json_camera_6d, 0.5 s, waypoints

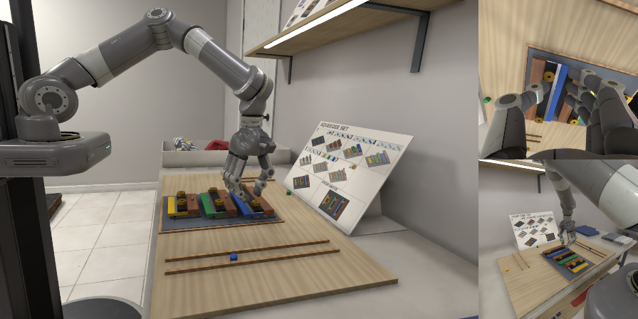R 26 84 722, -3 97 23, -89 8 -44, 31, tips 0 -29 176, 30 26 178, 0 26 178, -30 26 178. Base. Camera 341, 4 -97 -23
{"arm": {"position": [0.026, 0.084, 0.722], "rotation": [0.446, 0.222, -0.867, -0.894, 0.077, -0.441], "gripper": 0.031, "thumb": [0.000, -0.029, 0.176], "index": [0.030, 0.026, 0.178], "middle": [0.000, 0.026, 0.178], "ring": [-0.030, 0.026, 0.178]}, "base": [0.000, 0.000, 0.000]}

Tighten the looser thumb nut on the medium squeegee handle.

{"arm": {"position": [0.011, 0.084, 0.720], "rotation": [0.999, 0.045, -0.030, -0.040, 0.235, -0.971], "gripper": 0.032, "thumb": [0.000, -0.028, 0.176], "index": [0.030, 0.026, 0.178], "middle": [0.000, 0.027, 0.178], "ring": [-0.030, 0.026, 0.178]}, "base": [0.000, 0.000, 0.000]}
